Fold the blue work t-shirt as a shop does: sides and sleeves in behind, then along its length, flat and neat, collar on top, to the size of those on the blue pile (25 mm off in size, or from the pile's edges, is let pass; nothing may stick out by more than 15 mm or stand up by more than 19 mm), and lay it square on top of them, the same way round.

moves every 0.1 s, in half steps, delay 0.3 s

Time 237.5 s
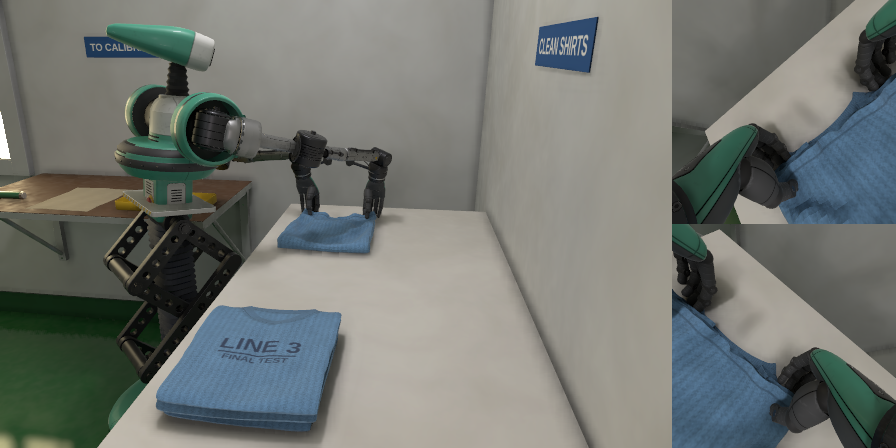C519 R531639687488590458500542591025t515526625i521567625m504566625r487567621l472570609e483569627 L481640696500590457474459413024t515473625i521435625m504434625r487433621l472430610e393592724

R500504494t500505500i500495500m500495500r500495500l500495500 L498504495t500495499i500504500m500504500r500505500l501506500
R499504493t500505500i500495500m500495500r500495500l500495500 L498504495t500495500i500505500m500504500r500505500l501506500
R499504493t500505500i500494500m500495500r500495500l501495500 L498504495i500505500m500504500r500505500l500506500
R500504494t500506500i500494500m500495500r500495500l501495500 L499504493t500496500i500505500m500504500r500505500l500506500
R500504494t500506499i500494500m500495500r500495500l500495500 L499504493t500494500i500505500m500504501r500505500l500506500
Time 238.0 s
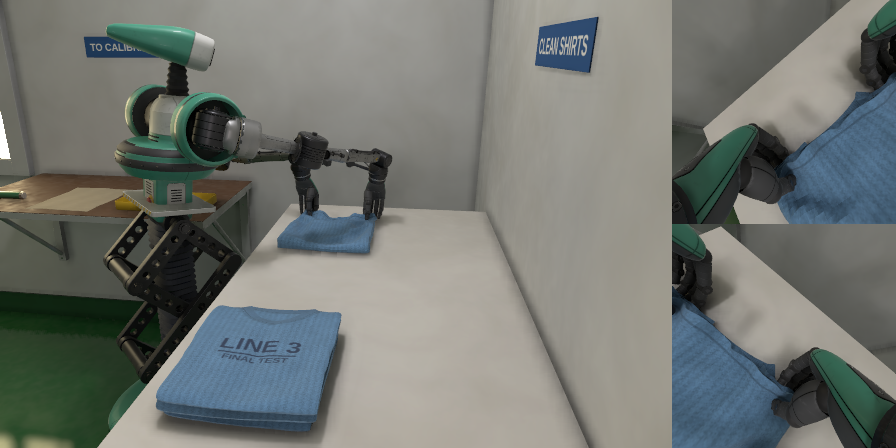C519 R531640685487590458500543590011t515533625i521560626m504558625r487559621l472562609e484570624 L480641695500590457474458413011t515467624i521441625m504440625r487440622l472438610e393593723

R500504494t500508499i500494499m500495500r500495500l500495500 L498504495t500493499i500506499m500504500r500505500l500506500
R500504494t500506499i500493499m500495500r500495500l500495500 L498504495t500492499i500506499m500505500r500505500l500506499
R500504494t500504499i500493499m500494500r500495500l500495500 L498504495t500496499i500507499m500506500r500506500
R500504494t500512496m500497498r500496500l500496500 L498504495i500502500m500506500
Rt502527490i498488495m500494496 L500504496t499493498i499502499
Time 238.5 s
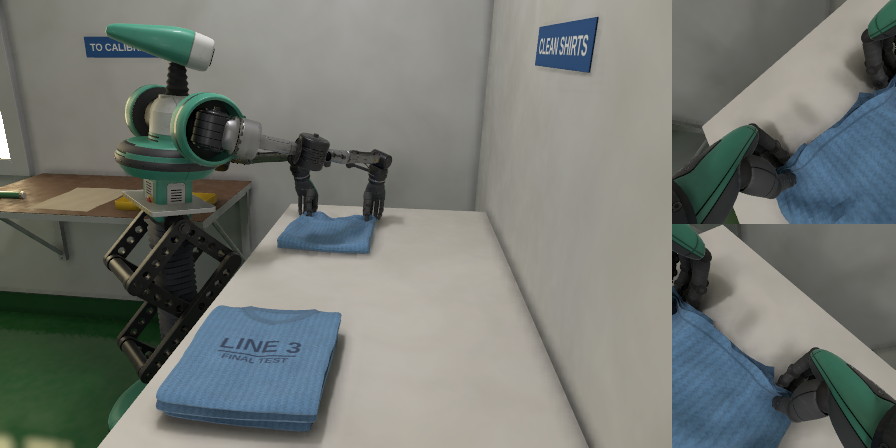C519 R531640684487590458500543590003t515535626i521554626m504553626r487552622l472554609e485570622 L480641693500590457474458413004t515465626i521447626m504446626r487448622l472448610e393593723

Rt504540482i498482491m501491494 Lt501478493i499509496m501504497
R501504498t505542479i498479490m501489494 Lt503465486i498516493m501507495
L500504500t504457479i497521490m501510493
L501506498i497521490
hold
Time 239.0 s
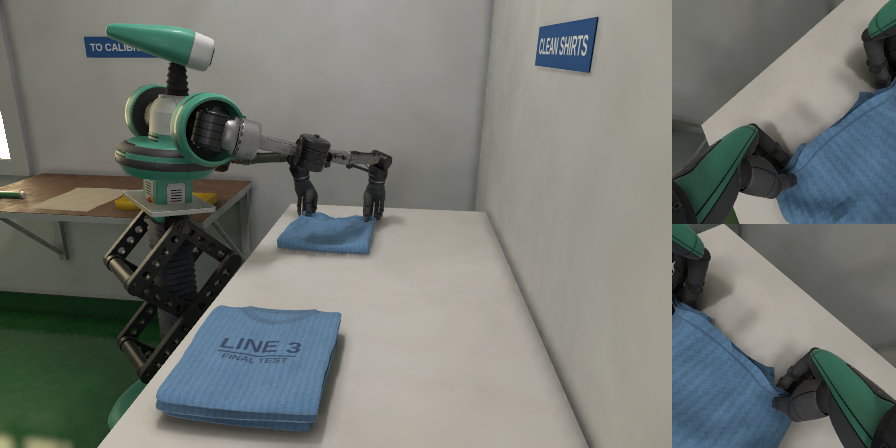C519 R531640683487590458500543590001t514536626i520553626m505552626r487547622l472549609e485570621 L480641693500590457474458413001t516465626i522448626m504449626r487453622l472451609e393593722

hold
L500506500
Li498522490
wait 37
R500500500 L500500500
R501494498 L500494500
R501486498 L500488500
R501480498t504534485i499482492m500491495 L500480500
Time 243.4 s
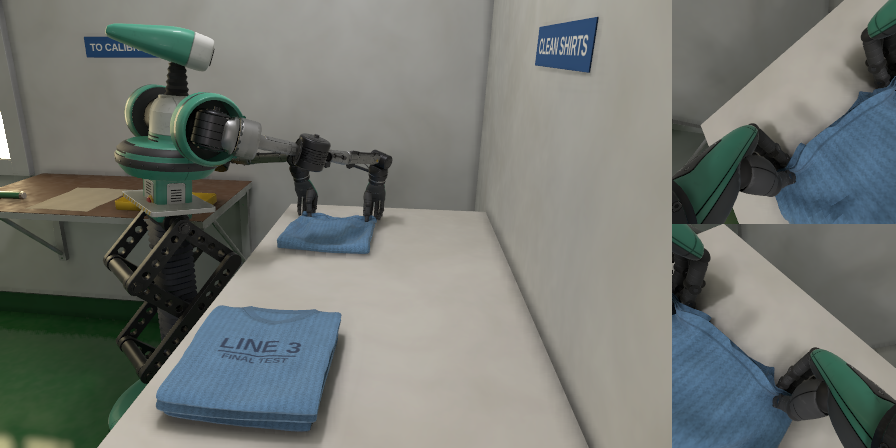C519 R531640683487590458500543590001t515536625i520553626m504552626r487547622l472549609e485570621 L480641692501590457474458413000t515464626i521448626m504449625r487453622l472451609e393593722

R499474497t502526491i500486495m500493497 L499474497
R499472497t502523492i499488495m500494497 L499472497
R499470497 L500472496
R500470496m501493497 L500470496
R499470493 L499470493
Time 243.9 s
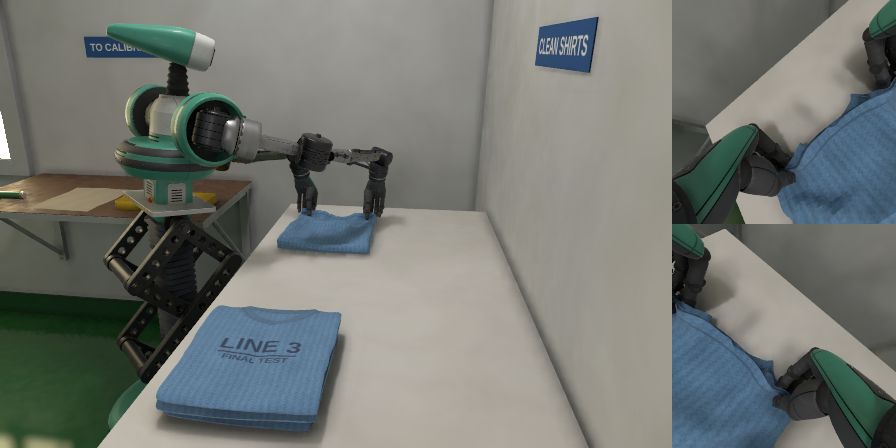C519 R531636683487590458500543590001t515537626i523554627m503552626r487547622l472549609e487569617 L480637692500590457474458413000t515464626i521448626m504449625r487453622l472451609e394592723

R499470491 L499470491
R499470491 L499472491
R499472491 L499472491
R497476492 L497476490e509486506
R497480490 L497480490e507480509
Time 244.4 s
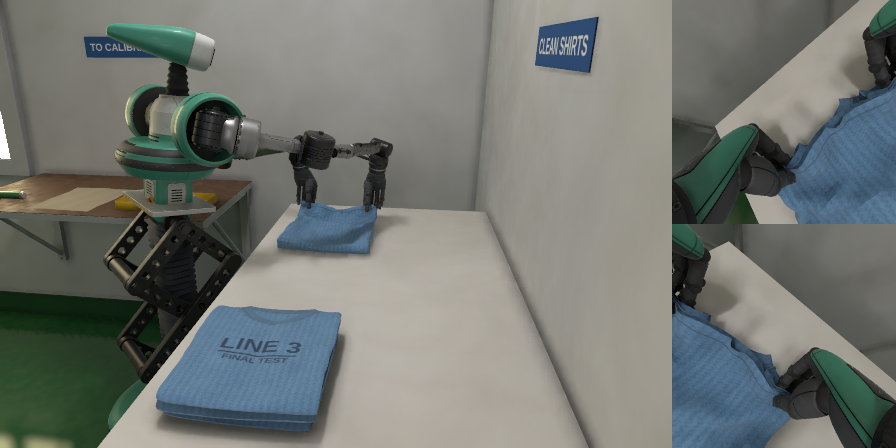C519 R530628681487590458500543590001t515537626i521554626m503552626r487547622l472549609e490566613 L480629690500590457474458413000t515464626i521448626m504449625r487453622l472451609e396590723

R499484493 L498484495e506480511
R500486494 L498486495e505484509
hold
hold
hold
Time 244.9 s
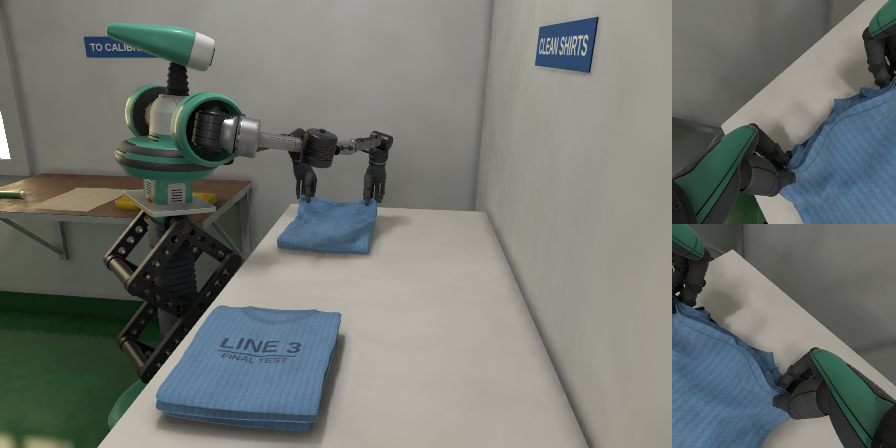C519 R530623679487590458500543590001t515537626i521554626m503552626r487547622l472549609e491565609 L479624688500590457474458413000t515464626i521448626m504449625r487453622l472451609e397586725

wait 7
R498498499
hold
hold
R500500500
hold
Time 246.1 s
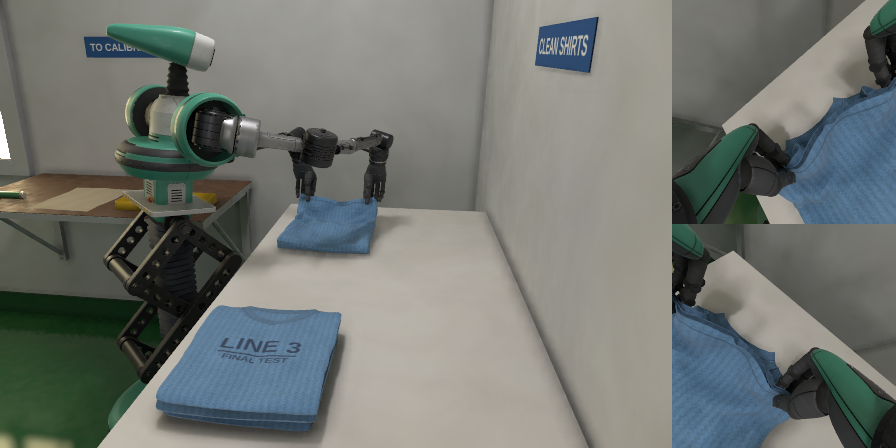C519 R530622678487590458500543590001t515537626i521554626m503552626r487547622l472549609e491564609 L479623688500590457474458413000t515464626i521448626m504449625r487453622l472451609e397586725

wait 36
R499504502 L500502500
R499508504 L501508503
R500512504 L500514504
R500516504 L500516504
R499518504503500499500 L499518502
R499520502 L497520501499500502500
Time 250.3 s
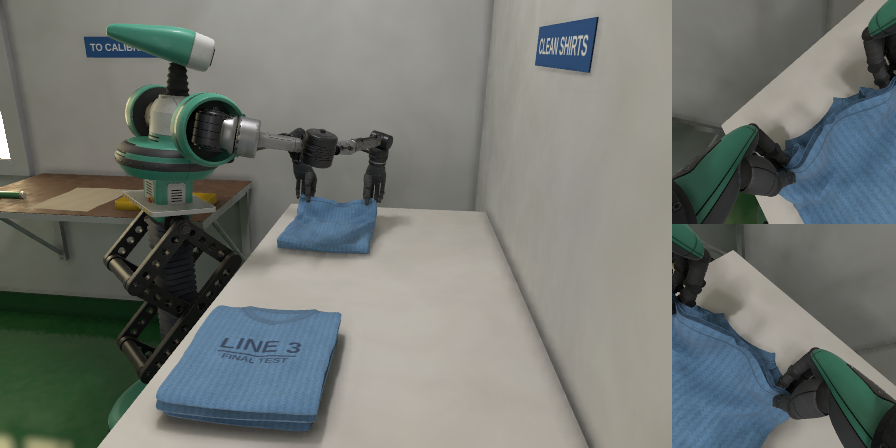C519 R530624679487590458500543590001t515537626i521554626m503552626r487547622l472549609e491565610 L479625689500590457474458413000t515464626i521448626m504449625r487453622l472451609e397586725

R500522500 L497522501m501510495
R499522502 L498522499
R497520503 L498520499
R497518501 L498518499
R498514499 L498514499
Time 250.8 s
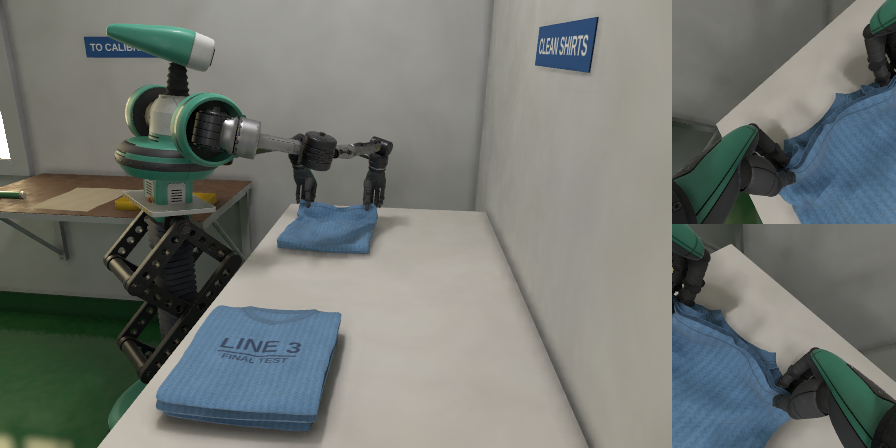C519 R530629680488590459500542591001t515537626i521554626m503552626r487547622l472549609e490567611 L479630689499590456474458413000t515464626i521448626m504449625r487453622l472451609e396588725

R500510500 L499510497
L501506498
R500502500
hold
hold
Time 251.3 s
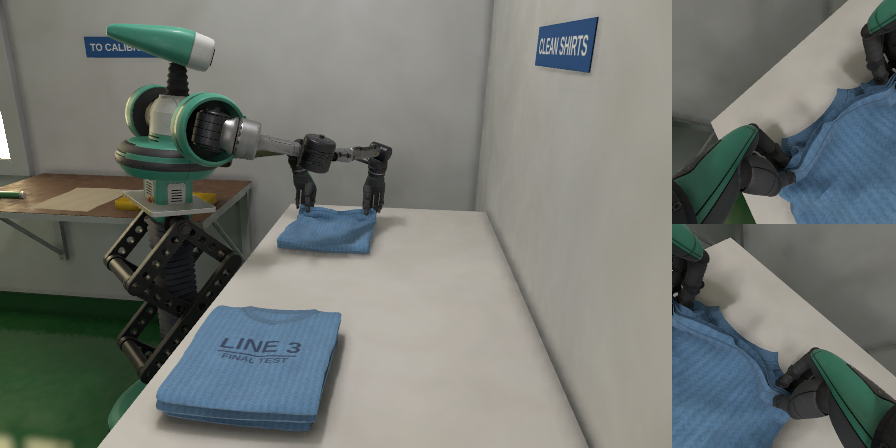C519 R530633680488590459500542591001t515537626i521554626m503552626r487547622l472549609e489569612 L479634689499590456474458413000t515464626i521448626m505449625r487453622l472451609e395590724

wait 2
R500500500503502499500 L499498502503500499500
R501500503507502499500t501515494i500493497m501498498r500505501l499505501 L500500504507498499500t503469486i499515494m500504497r500495501l499496501
R501500503510502497500t501498498i500508500m500511500r499517501l498516502 L500500504510498497500t501493496i500496499m499490500r499487501l498484502
R500500504510500497500t500483499i500517500m500520500r499524501l499525501 L500500504510500497500t500515499i500480500m499476501r498474500l499477501
R499502504509500499500t500479499i500520499m500517499r500524500l501523499e504496484 L500500504510500497500t499521499i499479500m500481500r500480500l501477500
R500500504509500499500i500516499m500513499r501513499 L500502504512500498500t499523500i499482498m500486499r502489499l502486499
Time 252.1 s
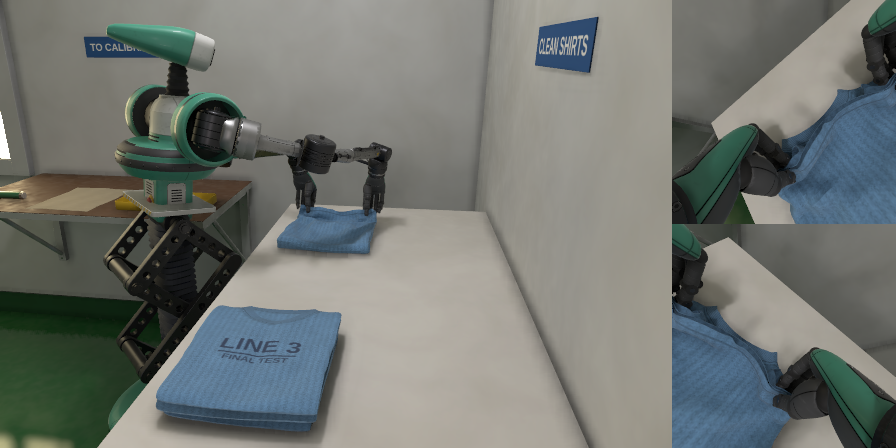C519 R530633681488592462501539592002t515537625i521555626m504553626r487550622l472552610e490570609 L479634689501591459475461412001t516463626i522447626m504448625r487450622l472449609e396590724

R500500504512500498500t500492500i500508499m500507499r501507499l502506498 L501502503512500498500t500510500i500491499m500494499r502492499l502492499
R500502504512500498500t500498500i500502500r501502499 L501502503509500499500m500497500l501497499
R499502504510500497500 L502500505509500499500t500499500i500499500r500496500
R500498504510500497500l500501500 L502500505509500499500
R500500504512500498500 L500500504510500497500
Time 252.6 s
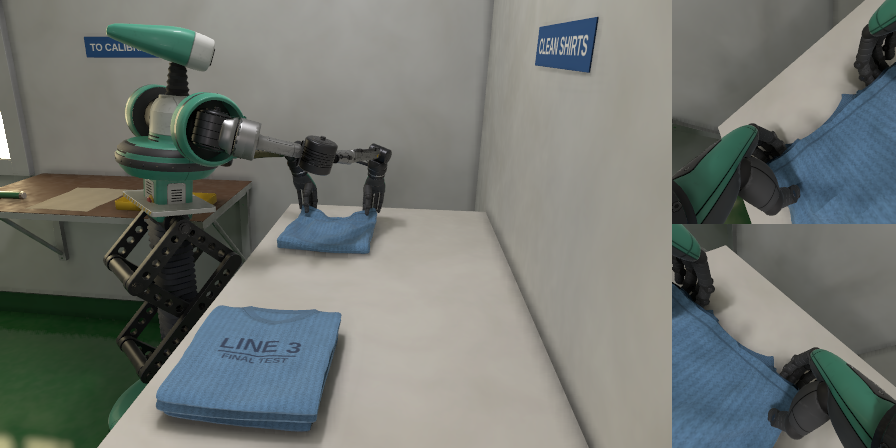C519 R530634682489595470502530595043t515517624i521576625m504575625r487576622l472578609e491570605 L479635691502595468474470408044t515484624i521424625m504424625r488426622l472422610e397589724

R500500504511500500500 L500500504512500498500
R499500504509500499500 L500498504512500498500
R500498504510500497500 L500498504510500497500
R500500506510502497500 L500500504509500499500
R498498506509500499500 L500500504509500499500
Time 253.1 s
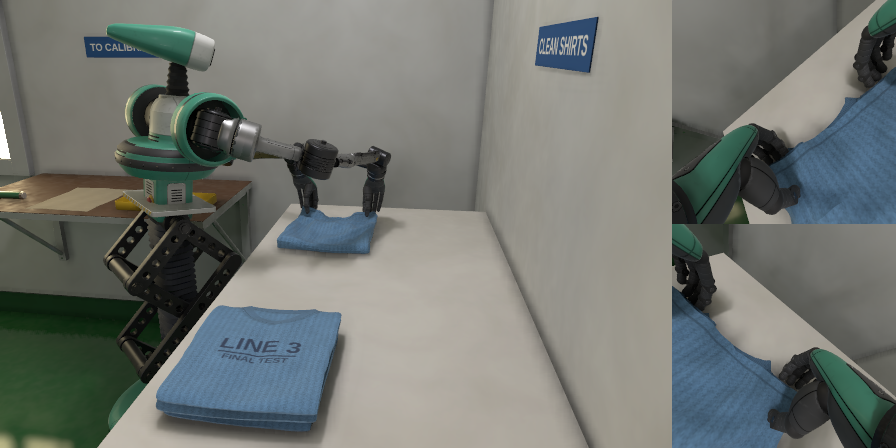C519 R530634684491597479502522598043t515517624i521576625m504576625r488577622l473579609e491571601 L480635692503597477474478406044t515483624i521424625m504424625r488424622l472421609e398588723

R499498502506500500500
L500500500503500499500
R500500500
hold
hold
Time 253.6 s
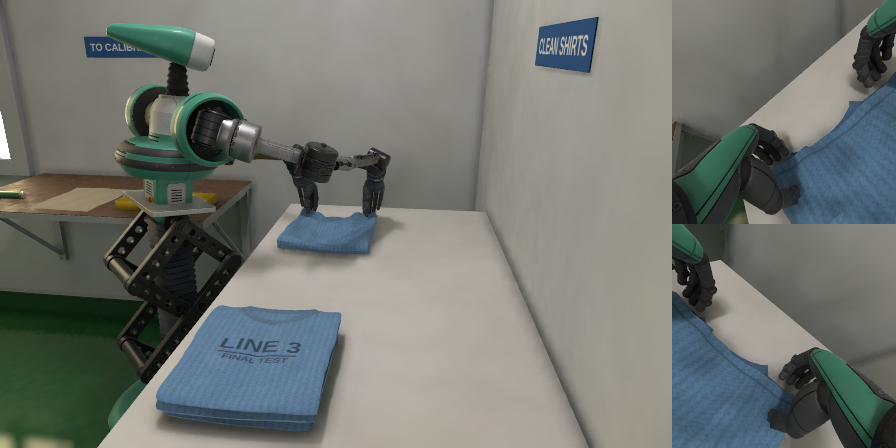C519 R530634685491599486502515599043t515517624i521576625m504576625r488577622l473579609e491573599 L480635694504599483474485405044t515483624i521424625m504424625r488424622l472421609e399588723

R499500502498500499500t500502500i500499500r500498500l500498500 L501500503497500501500t500498500r500502500l500502500
R500502504494500500500t501508499i500495499m500498500 L500500504493500501500t501491499i500504500m500502500
R500502504488500502500t500503500i500498500m500499500 L501502509490500503500t500498500i500501500m500501500e494494510
R500504506488500504500t500508499i500495500m500497500 L500502511488500502500t500492499i500504500m500503500
R500506506487500501500t499497500i500501500m500499500 L502502512487500501500t499503500i500500501m500501500
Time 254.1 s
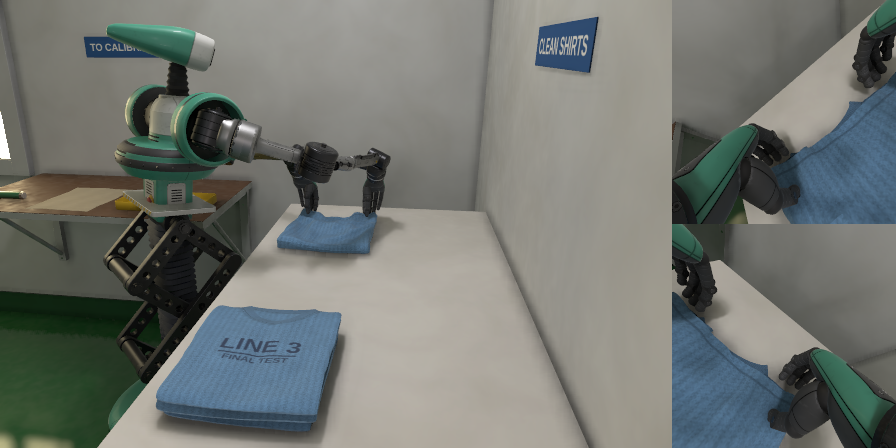C519 R530634685492598484502516599040t515520624i521574625m504576625r488575622l473578609e491572600 L480635694504598482474483405040t515480624i521425625m504424625r488425622l472423609e398588723

R500508506487498501500 L503504510486500503500
R500506504486498503500t500495501i500503500 L501506509486500503500t500505501i500499500
R501506503486500503500 L501508507487500501500
R499504502489500500500 L500508504488500502500
R499502502492500499500 L501504503493500501500
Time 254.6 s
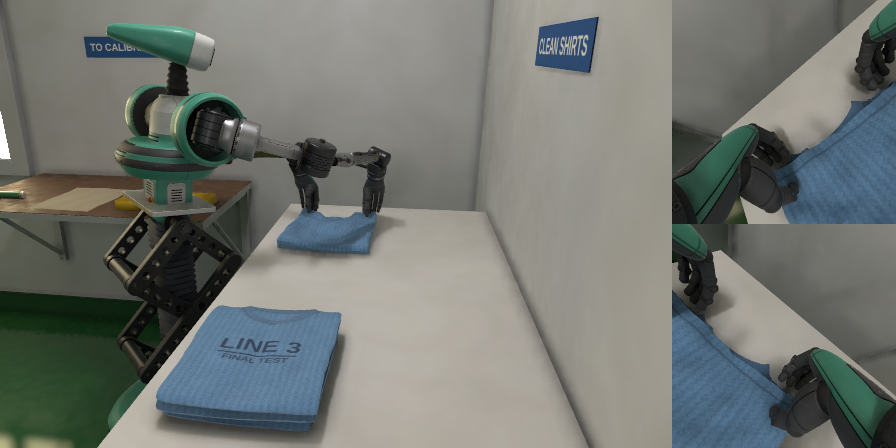C519 R530636686489595472501528596038t515520624i521573625m504574625r488575622l473577609e489571610 L481636696502595470474472408038t515480624i521426626m504426625r488425622l472423609e396587725

R500500500496500500500
L500500500
R498500499
L498500499
hold
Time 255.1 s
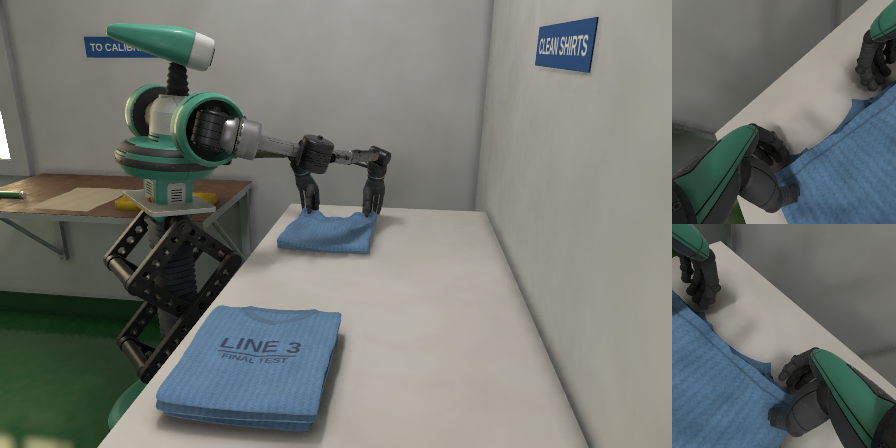C519 R531636686489593466501534594040t515519624i521574625m504574625r488575622l473577609e488570615 L481637697501594465474466409039t515481625i521426625m504426625r488425622l472423609e395588725

Rt500503500i500498500m500498500r500497500l500496500 Lt500496500i500502500m500503500r500503500l500503500
R501500498t500506500i500495500m500495500r500495500l500494500 L499500497498502499500t500494500i500505500m500505500r500505500l500505500
R501502496r500495500l500494500 L498502495m500505500r500505500l500505500
R500502494t500505500i500496500m500495500r500495500l500495500 L496502494497500501500t500495500i500505500m500505500r500505500l500505500
R500500494t500504500i500496500m500495500r500495500l500495500 L498502495t500496500i500505500m500505500r500505500l500505500
R500500494t500504500i500496500m500495500r500495500l500495500 L498500495500500500500t500496500i500505500m500505500r500505500l500505500
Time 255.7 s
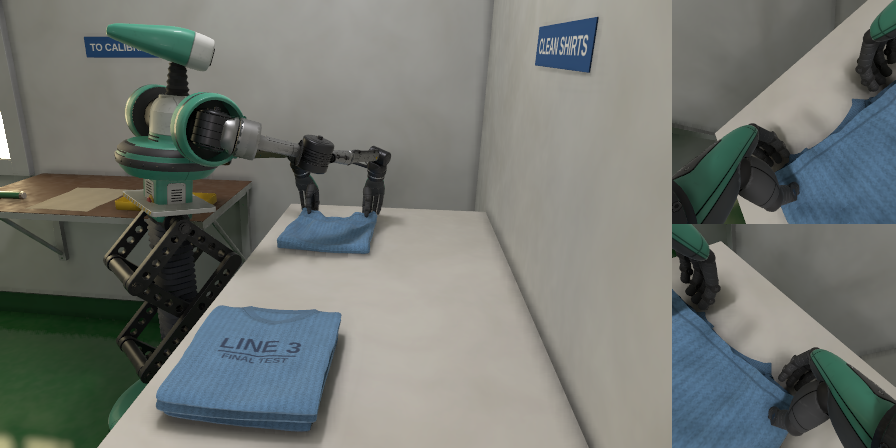C519 R530636686489593466501534594033t515523624i521571625m504571625r488571622l472573609e488570615 L481637696501593464473466410032t515477625i521429625m504430625r488429622l472427609e395588725

R500500494t500504500i500496500m500495500r500495500l500495500 L499502493t500495500i500505500m500505500r500506500l500505500
R498502495t500505500i500496500m500495500r500495500l500495500 L498502495t500495500i500505500m500505500r500505500l500505500
R500500496t500505500i500495500m500495500r500495500l500495500 L498502495t500496500i500505500m500505500r500506500l500505500
R500500496t500505500i500495500m500495500r500495500l500495500 L498500495t500495500i500505500m500505500r500506500l500505500
R500500494t500505500i500495500m500495500r500495500l500495500 L498500495t500495500i500505500m500505500r500506500l500505500
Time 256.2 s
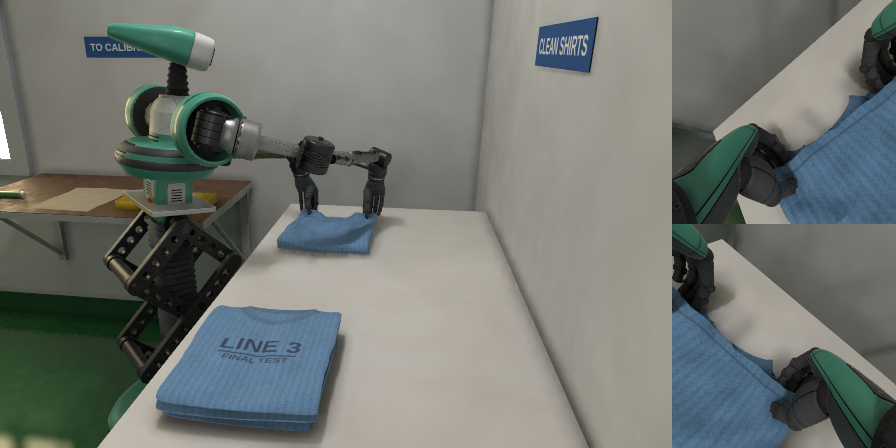C519 R531637685489593466501534594020t515529625i521565625m504563625r488563622l472565609e488571613 L480638695501593464474465410018t515470625i521437625m504437625r488437622l472435609e395589725

R499502493t500505500i500495500m500495500r500495500l500495500 L498500495t500495500i500505500m500505500r500506500l500505500
R500502494t500505500i500495500m500495500r500495500l500495500 L498502495t500495500i500506500m500505500r500506500l500505500
R500502496t499505500i500495500m500495500r500495500l500495500 L498502495t499495500i500506500m500506500r500506500l501505500
R500502496t499506500i500494500m500495500r500495500l501495500 L498500495t499493499i500507499m500506499r500506499l501505500
R500502496t500507500i500494500m500494500r500495500l501495500 L498500495t500491499i500508498m500507499l500505500
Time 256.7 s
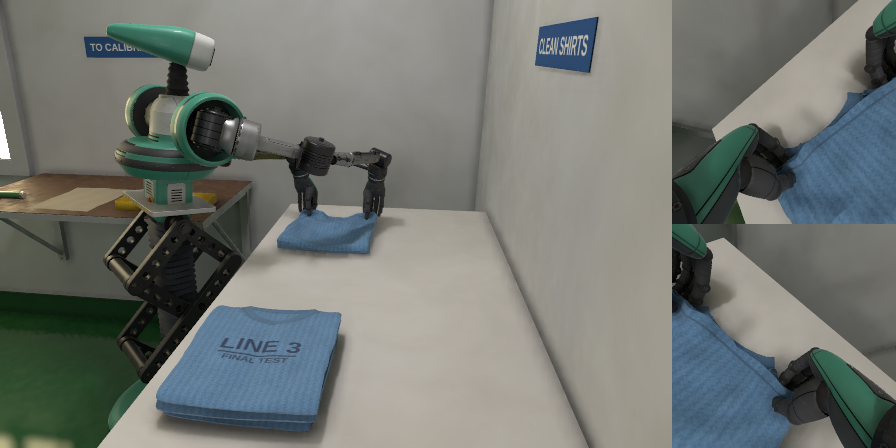C519 R530637683489593466501534594005t516536625i521558625m504556625r488556622l472557609e489571611 L480638694501593464474465410004t516464625i521444626m504445626r488446622l472442609e395589725

R500500494t500509499i500493499m501493499r500495500l500496500 L498502495t500488496m500503498l500505500
R500500496t500507498i500496499m501497499 Lt502474490i499514494m501507496r500501500
Rt501522493i499488496m501493496 L501500498t504462482i497521491m501511494
Rt503535485i498482492m501489494 Lt504460479i497523489m501512493
Rt504543479i497478490m501486493 Lm502512494
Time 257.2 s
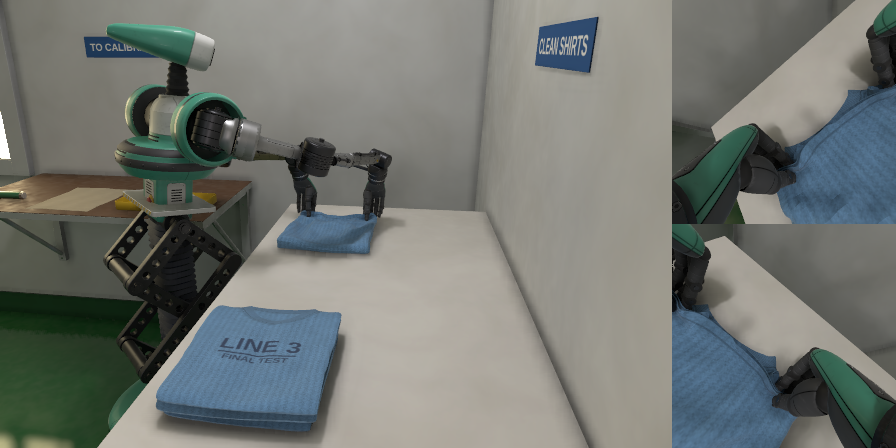C519 R531638682489593466501534594001t515536627i522553627m504552627r488548622l472550609e489571610 L479639692501593464474465410001t516463626i522447627m503448626r488453621l472450609e395590724

hold
hold
hold
hold
hold
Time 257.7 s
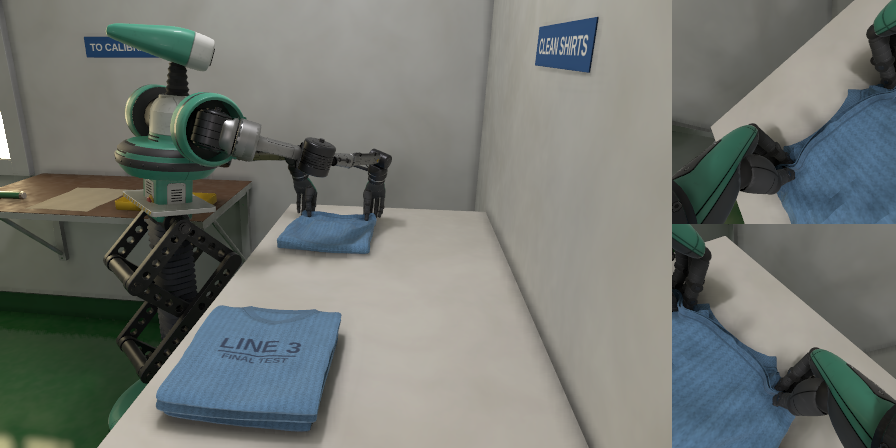C519 R531638682489593466501534594000t516539626i521552626m504551627r488547622l472549609e489571610 L479639692501593464474465410000t517459625i521445627m505450625r488453621l472451609e395590724

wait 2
R500496500 L500496500
R500492500497500501500 L500490500
R501488498 L499486497497500501500
R499486497497500501500 L500484496
R498482495498500499500 L499484493496500500500
R499482491496500500500 L497482490
R499482487496500500500 L496484488497500501500
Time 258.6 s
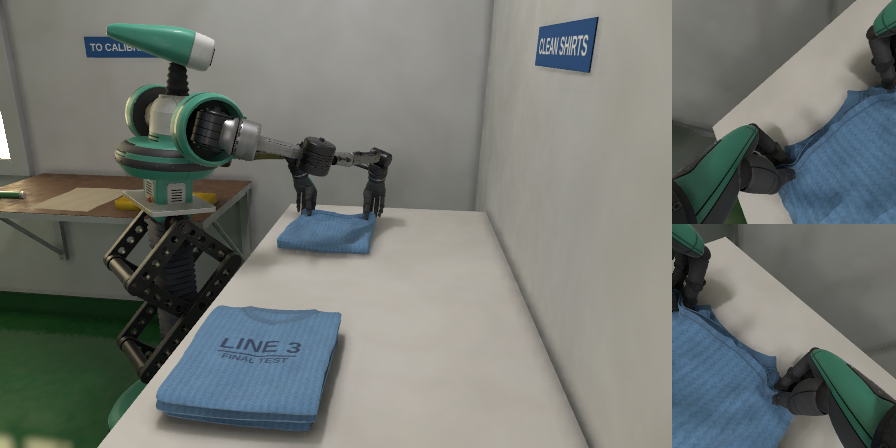C519 R531636682488593465501535594000t516539626i522552626m504550627r488547622l472549609e489570610 L479637692500593463474464410000t517459625i521445627m506450625r488453621l472451609e395589724

R497484486496500500500 L498484484496500500500
R497488481496500500500 L497488480
R496492479 L496492477496500500500
R497496480497500501500 L496496477
R497498481495500502500 L497498480497498501500
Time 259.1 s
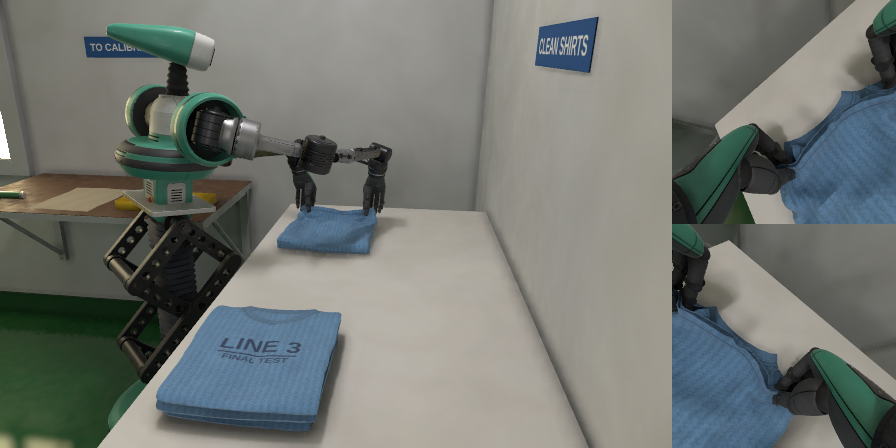C519 R530632679488592462501538592000t516539626i522552626m504550626r488547622l472549609e491569607 L479633689500592460474461412000t517459625i521445627m506450625r488453621l472451609e396589724

R496502483 L498502484497498501500
R497504486 L497504486496500500500
R497508490497500501500 L498506488
R498506495 L499508493
R499504497498500499500
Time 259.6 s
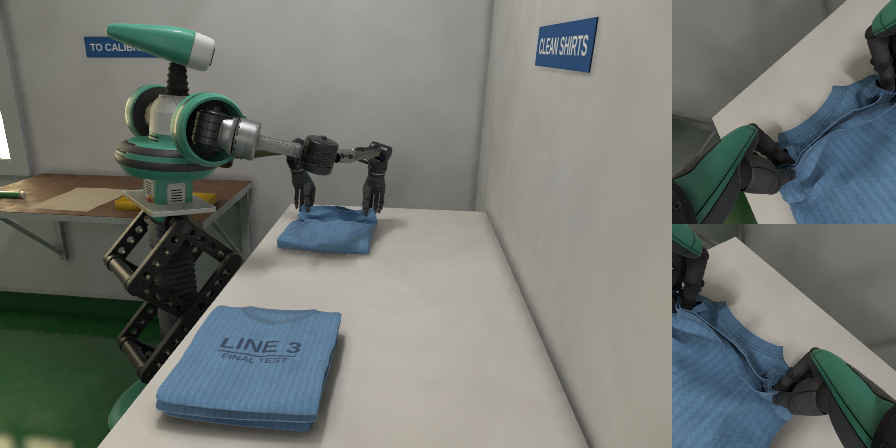C519 R529632674487590459500541591000t516539626i522552626m504550626r488547622l472549609e491569603 L478632684500590457475459412000t517459625i521445627m506450625r488453621l472451609e397590722

hold
R500500500
hold
hold
hold
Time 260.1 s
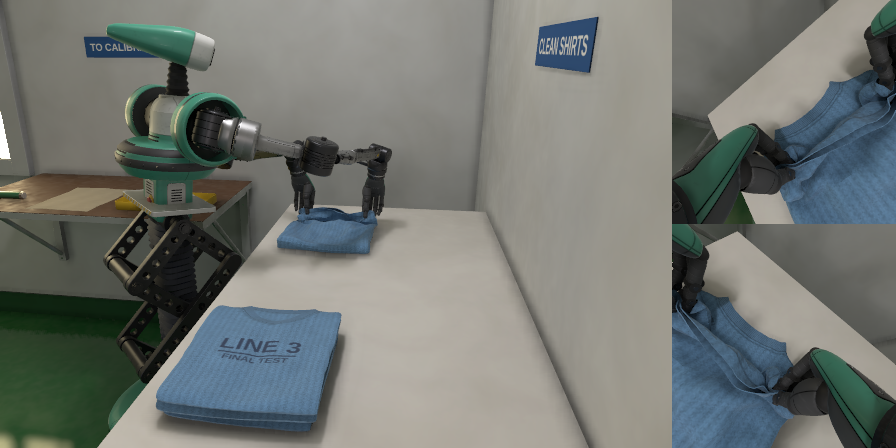C519 R529633673487590458501543590000t516539626i522552626m504550626r488547622l472549609e491569603 L478634682500590456474458413000t517459625i521445627m506450625r488453621l472451609e396591722

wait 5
R500500504 L501500503
R501500507502500501500 L501500507
R502498512 L502500512
R501498513503500499500 L502500516502500501500e501492509
R502500516 L501500518e500490511
R502502516503500499500 L503500519503500499500
R501502518 L503502519503500499500
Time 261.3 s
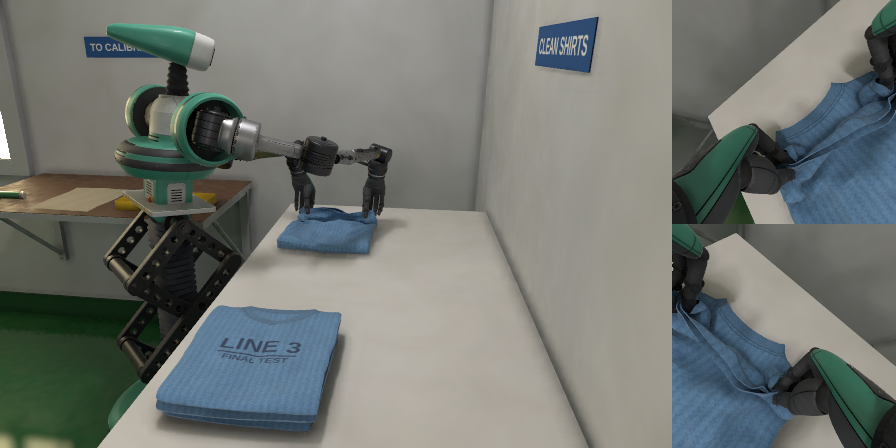C519 R529633675487590459500542591000t516539626i522552626m504550626r488547622l472549609e491569605 L478634684500590457474458413000t517459625i521445627m506450625r488453621l472451609e396590723

R501504520503500499500 L503504520
R503506519504500500500 L503506519503500499500
R502508516504500500500 L503508519504500500500
R502510512503500499500 L501512513
R501512507503500499500 L501512509
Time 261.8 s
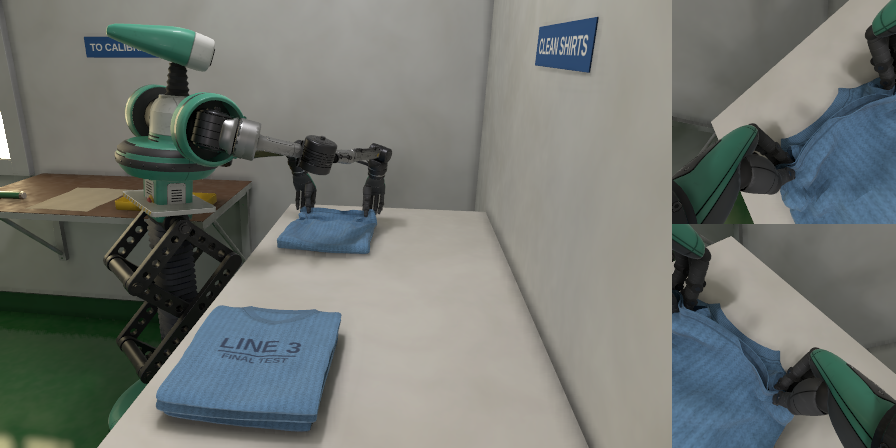C519 R530634679488591461501540592000t516539626i522552626m504550626r488547622l472549609e490570610 L479635689500591458474460412000t517459625i521445627m506450625r488453621l472451609e395589724

R500510504 L500512504
R500508500 L499508502503500499500
R499504497 L499506497
R498502495 L499502493
R499500491 L497500490
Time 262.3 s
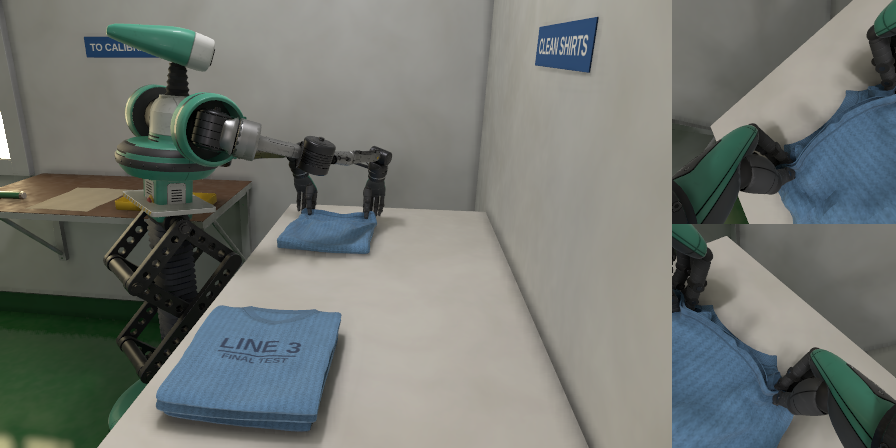C519 R530636682488592463501538593000t516539626i522552626m504550626r488547622l472549609e489571612 L479638692500592460474461411000t517459625i521445627m506450625r488453621l472451609e395590725

R500500489 L498500488
R498500488 L497500486
R496500488 L498500484
R498500484 L498500484
R498500484 L498500484
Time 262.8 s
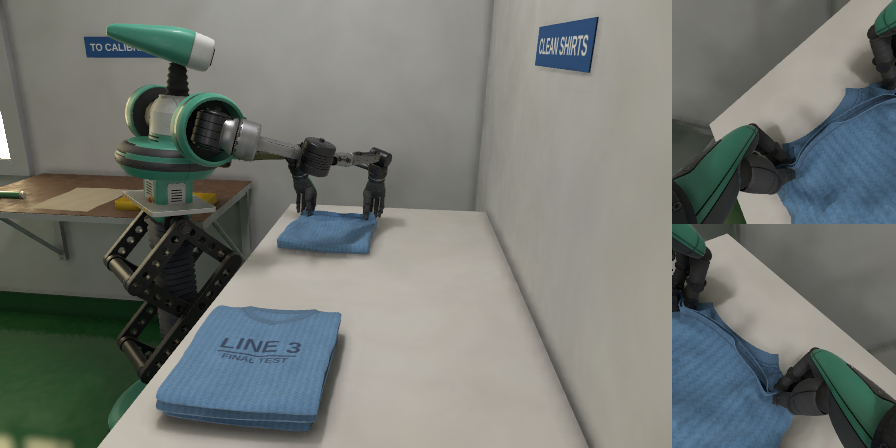C519 R530637680488592463501537593000t516539626i522552626m504550626r488547622l472549609e489571609 L479638690500592461474463411000t517459625i521445627m506450625r488453621l472451609e395590724

R498500484 L496500483
R497500486 L498500484
R498500488e504494484 L497500486
R498500488e503494486 L498500488
R499500491 L497500490
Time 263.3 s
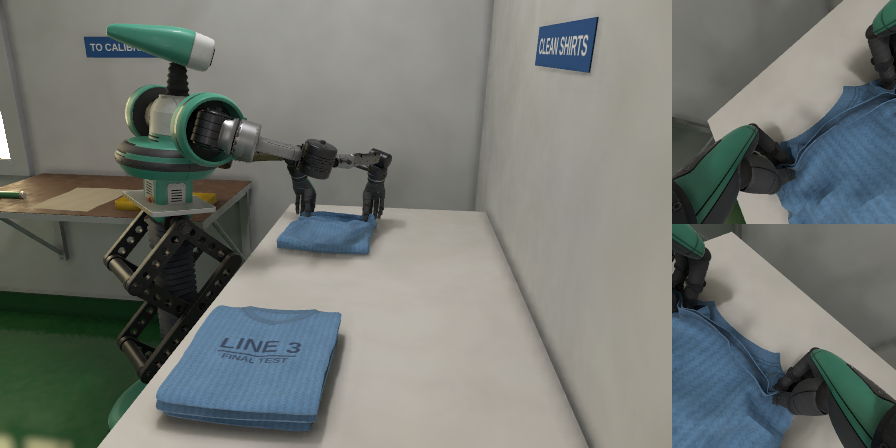C519 R530637676488592463501537593000t516539626i522552626m504550626r488547622l472549609e490572604 L479638686501592461474463411000t517459625i521445627m506450625r488453621l472451609e396591722

R499500493 L499500493
R500500496 L498500495
hold
hold
hold
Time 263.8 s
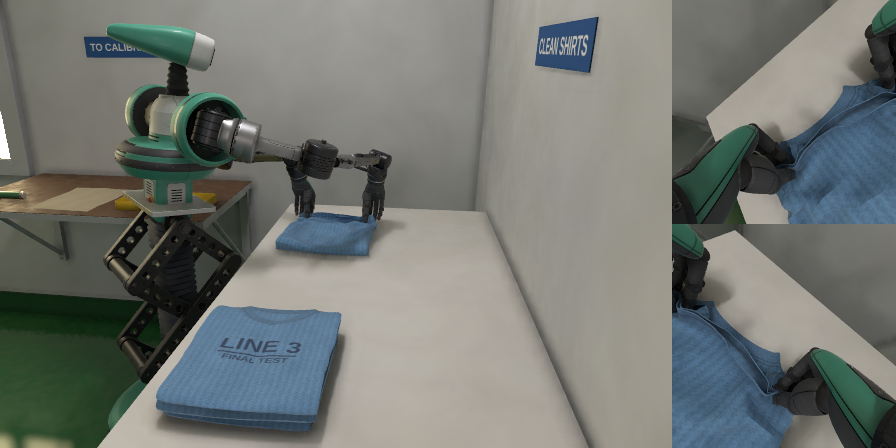C519 R529637674488592463501537593000t516539626i522552626m504550626r488547622l472549609e491571601 L478638684500592461474463411000t517459625i521445627m506450625r488453621l472451609e397591721

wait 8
R498498499510500497500 L501498498509500499500
R498498499519500497500t503532485i498484493m500494495r499504500l499504501 L501498498518500499500t502471485i498519492m499505496r499496501l499496501
R500498496523500496500t500507495i499503499m499511500r499517501l498516502 L501498496523500496500t499495496i500500499m498490500r499483502l497485502
R499496497523500496500t499481499i498519500m500523499r499526501l499524501 L501498498523500496500t498520500i499482499m498481500r498470502l499473501
R498496499523502496500t499476499i496526500m501526499r500525500l501523499 L501496498523500496500t497527501i498480500m499476501r500479500l500478500
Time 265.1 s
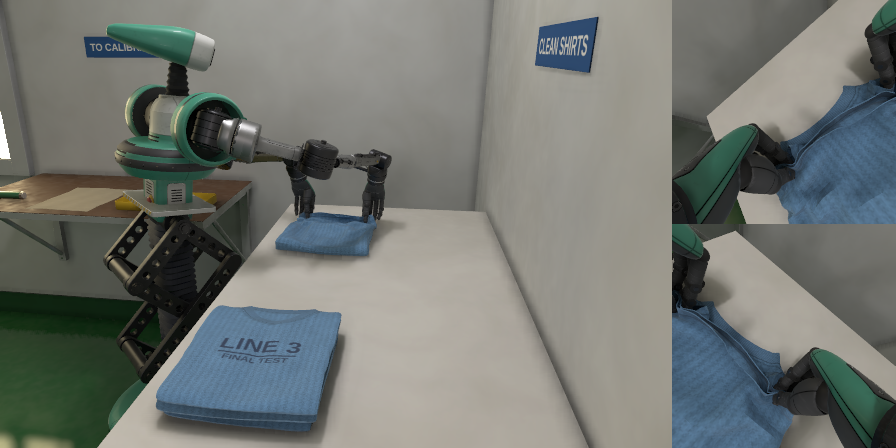C519 R529637674489594467501534594000t516540626i522552626m504550626r488547622l472549609e491572597 L478638684501594465474466410000t517459625i521445627m506450625r488453622l472451609e398591720

R498496499523502496500t500471500i497520498m501519499r501515499l502514499 L500496500523500496500t498528500i498479498m500482500r502490498
R499496497523500496500t500487500i498513498m500508500r501507499l502509499 L500496500523500496500t499513500i499490499m500489500r502494498l502493498
R499494497523500496500i499503499 L501496498521500496500t500505499m500496500l502495499
R499496497523500496500t500501500 L501494498523500496500r500496500l501496499e518488488
R499496497520500497500 L501494498520500497500
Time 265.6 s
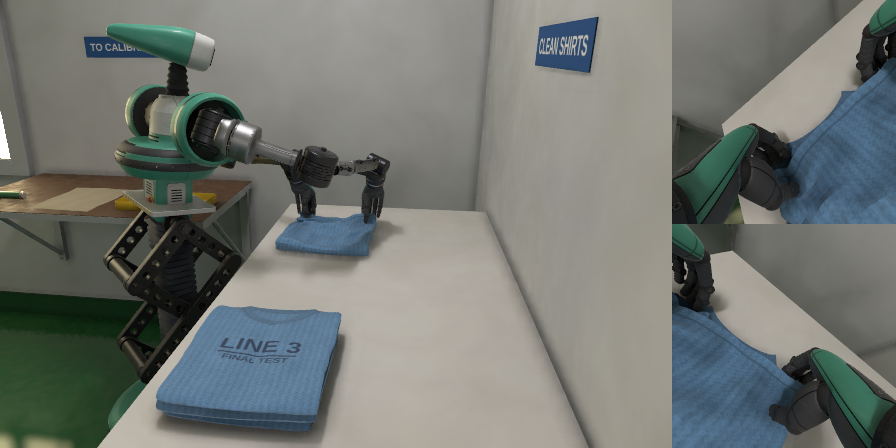C519 R529637675492599487502513599045t515517624i521576625m504578625r487576622l472577610e490574586 L479638684504599485473487405045t515484624i521424626m504425625r487427622l471425610e402589718

R497496501513500499500 L501496498513500499500t500499500
L501498503
R499500504
L501498503
R499498504
